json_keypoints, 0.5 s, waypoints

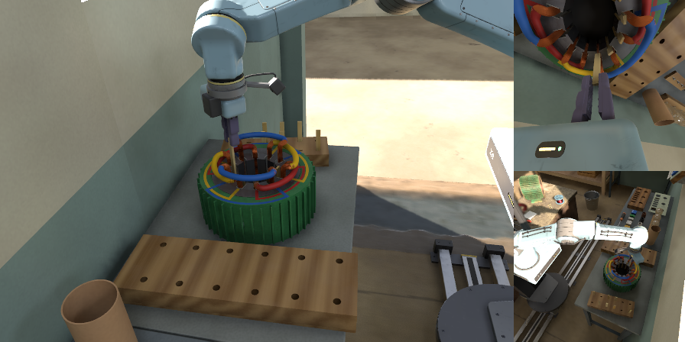R 706 218 193, 1 0 -100, -71 70 0, 10. Base. Camera 471 864 561, 24 -80 -55, -97 -24 -8
{"arm": {"points": [705.4, 217.9, 313.0, 716.7, 208.0, 193.1, 695.6, 228.8, 193.0]}, "base": [0.0, 0.0, 0.000]}

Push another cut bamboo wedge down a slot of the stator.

{"arm": {"points": [709.0, 220.9, 303.7, 716.8, 214.4, 183.7, 702.6, 228.4, 183.7]}, "base": [0.0, 0.1, 0.000]}
